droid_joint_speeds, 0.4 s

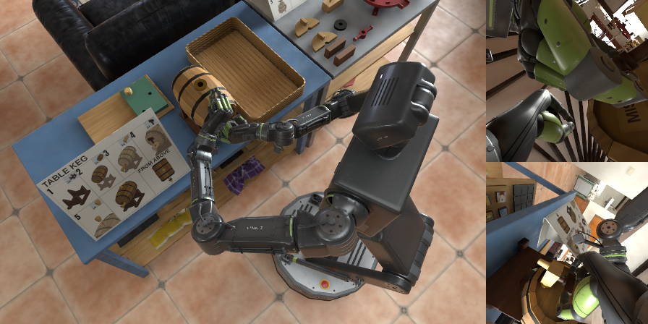R joints 24 20 -57 115 -32 -56 -24, 515 -30 921, 91 -36 -20, 37 93 -2, 22, tips 16 21 107, 17 72 108, 6 45 64, -10 42 57, -22 41 52. L joints 72 28 -98 76 42 57 -46, 550 -51 1059, 66 -68 31, 75 56 -35, 0, tips 15 -40 123, 18 -51 125, 6 -44 68, -10 -41 61, -21 -40 55. Torso joints 415. Base. Camera 99 484 2035, 24 -34 -91, -87 -49 -4

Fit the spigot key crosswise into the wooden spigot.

[-0.04, 0.00, 0.00, -0.05, -0.06, 0.06, 0.05, 0.93, 0.000, 0.000, 0.000, 0.000, 0.000, 0.000, 0.000, 0.000, 0.000, 0.000, 0.000, 0.000, 0.000, 0.000, 0.000, 0.00, 0.00, 0.00, 0.00, 0.00, 0.00, 0.00, 1.00, 0.000, 0.000, 0.000, 0.000, 0.000, 0.000, 0.000, 0.000, 0.000, 0.000, 0.000, 0.000, 0.000, 0.000, 0.000, 0.000, 0.000, 0.000, 0.000]
